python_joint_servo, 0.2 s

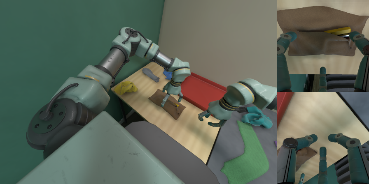R joints 98 26 -110 103 -112 86 43, 483 -107 100, 0 0 -100, -99 -11 0, 30, tips 0 -23 146, 20 11 147, -20 12 146. L joints 98 26 -117 98 -109 79 -16, 503 127 69, 1 1 -100, 44 -90 0, 128, tips 0 72 147, 62 -36 147, -62 -36 147. Torso joints 359. Base. Camera 86 49 588, 49 41 -77, 64 -77 0
right.servo_j([1.713, 0.461, -1.919, 1.794, -1.950, 1.508, 0.752])
right.gripper.move(0.030)
right.move_thumb(0.000, -0.023, 0.146)
right.move_index(0.020, 0.011, 0.147)
right.move_middle(-0.020, 0.012, 0.146)
left.servo_j([1.711, 0.456, -2.035, 1.712, -1.896, 1.371, -0.285])
left.gripper.move(0.128)
left.move_thumb(0.000, 0.072, 0.147)
left.move_index(0.062, -0.036, 0.147)
left.move_middle(-0.062, -0.036, 0.147)
torso.move(0.359)
base.move(0.000, 0.000, 0.000)

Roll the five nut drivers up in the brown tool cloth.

right.move_thumb(0.000, -0.022, 0.146)
right.move_index(0.019, 0.011, 0.146)
right.move_middle(-0.020, 0.011, 0.146)
left.servo_j([1.696, 0.452, -2.035, 1.701, -1.903, 1.366, -0.255])
left.gripper.move(0.135)
left.move_thumb(0.000, 0.076, 0.147)
left.move_index(0.066, -0.038, 0.147)
left.move_middle(-0.066, -0.038, 0.147)
